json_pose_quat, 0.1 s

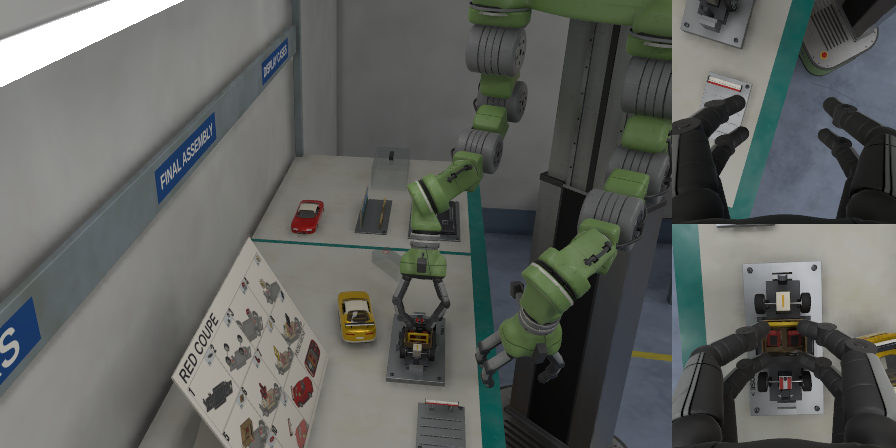R 481 19 68, 29 28 -92, 70 -72 0, 25, tips 18 -21 146, 18 21 147, -18 21 144, -18 -21 144. L 509 279 124, -19 -34 -92, -87 49 0, 75, tips 18 46 147, 18 -46 147, -18 -46 147, -18 46 147. Base. Camera 1337 877 875, -54 -72 -44, -80 60 0
{"right": {"position": [0.481, 0.019, 0.068], "rotation": [0.075, -0.907, -0.369, -0.189], "gripper": 0.025, "thumb": [0.018, -0.021, 0.146], "index": [0.018, 0.021, 0.147], "middle": [-0.018, 0.021, 0.144], "ring": [-0.018, -0.021, 0.144]}, "left": {"position": [0.509, 0.279, 0.124], "rotation": [0.172, 0.493, -0.847, 0.099], "gripper": 0.075, "thumb": [0.018, 0.046, 0.147], "index": [0.018, -0.046, 0.147], "middle": [-0.018, -0.046, 0.147], "ring": [-0.018, 0.046, 0.147]}, "base": [0.000, 0.000, 0.000]}

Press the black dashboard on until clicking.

{"right": {"position": [0.480, 0.017, 0.066], "rotation": [0.077, -0.907, -0.370, -0.185], "index": [0.018, 0.021, 0.146], "middle": [-0.018, 0.022, 0.148], "ring": [-0.018, -0.021, 0.148]}, "left": {"position": [0.513, 0.279, 0.122], "rotation": [0.174, 0.493, -0.847, 0.098], "gripper": 0.076}}
